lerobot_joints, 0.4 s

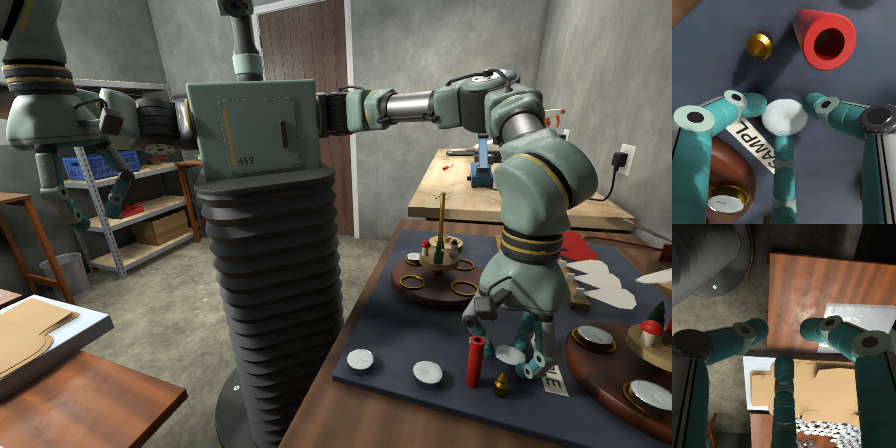R joints 118 60 -95 130 -107 118 -84, 350 -269 243, 0 0 -100, 41 -91 0, 31, tips 0 -23 146, 20 12 147, -20 12 146. L joints 93 31 -113 71 -105 84 -119, 599 240 31, 0 0 -100, -68 -74 0, 33, tips 0 26 146, 21 -12 146, -21 -12 147. Torso joints 342. Base. Camera 832 -74 352, -89 29 -35, 33 94 -6
{"right_j1.pos": 118.3, "right_j2.pos": 60.0, "right_j3.pos": -95.5, "right_j4.pos": 129.8, "right_j5.pos": -106.8, "right_j6.pos": 117.5, "right_j7.pos": -83.5, "right_grip.pos": 22, "right_thumb_x.pos": 0.0, "right_thumb_y.pos": -23.0, "right_thumb_z.pos": 146.3, "right_index_x.pos": 20.0, "right_index_y.pos": 11.9, "right_index_z.pos": 146.5, "right_middle_x.pos": -20.4, "right_middle_y.pos": 12.1, "right_middle_z.pos": 146.4, "left_j1.pos": 93.4, "left_j2.pos": 31.0, "left_j3.pos": -112.5, "left_j4.pos": 71.4, "left_j5.pos": -104.9, "left_j6.pos": 84.3, "left_j7.pos": -118.6, "left_grip.pos": 24, "left_thumb_x.pos": 0.0, "left_thumb_y.pos": 25.6, "left_thumb_z.pos": 146.0, "left_index_x.pos": 21.2, "left_index_y.pos": -12.2, "left_index_z.pos": 146.1, "left_middle_x.pos": -21.0, "left_middle_y.pos": -12.1, "left_middle_z.pos": 146.5, "t1.pos": 341.9, "forward.pos": 0.0, "left.pos": 0.0, "turn_left.pos": 0.0}

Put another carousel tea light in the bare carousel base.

{"right_j1.pos": 118.3, "right_j2.pos": 60.0, "right_j3.pos": -95.5, "right_j4.pos": 129.9, "right_j5.pos": -106.8, "right_j6.pos": 117.5, "right_j7.pos": -83.4, "right_grip.pos": 21, "right_thumb_x.pos": 0.0, "right_thumb_y.pos": -23.1, "right_thumb_z.pos": 146.3, "right_index_x.pos": 19.9, "right_index_y.pos": 11.5, "right_index_z.pos": 146.3, "right_middle_x.pos": -20.5, "right_middle_y.pos": 12.6, "right_middle_z.pos": 146.8, "left_j1.pos": 103.3, "left_j2.pos": 39.0, "left_j3.pos": -113.1, "left_j4.pos": 84.4, "left_j5.pos": -105.5, "left_j6.pos": 91.2, "left_j7.pos": -109.5, "left_grip.pos": 13, "left_thumb_x.pos": 0.0, "left_thumb_y.pos": 21.0, "left_thumb_z.pos": 144.6, "left_index_x.pos": 14.9, "left_index_y.pos": -8.9, "left_index_z.pos": 143.8, "left_middle_x.pos": -15.5, "left_middle_y.pos": -8.9, "left_middle_z.pos": 144.6, "t1.pos": 341.9, "forward.pos": 0.1, "left.pos": -0.1, "turn_left.pos": 0.0}
